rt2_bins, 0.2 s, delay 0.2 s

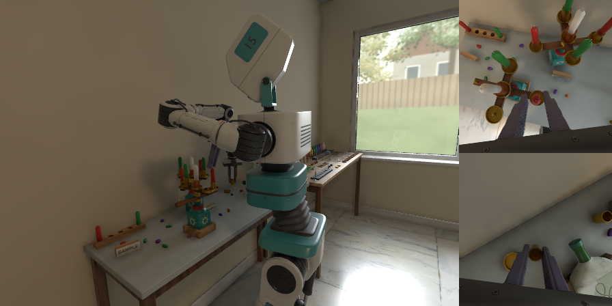R 544 -542 67, 11 -12 -99, -74 -67 0, 26. L 380 -49 293, 30 5 -95, 18 -98 1, 33. Base. Camera -243 877 528, 49 -86 -16, -87 -48 -4

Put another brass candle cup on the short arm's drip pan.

0 106 154 144 127 127 137 255 147 131 140 128 128 128 184 128 128 128
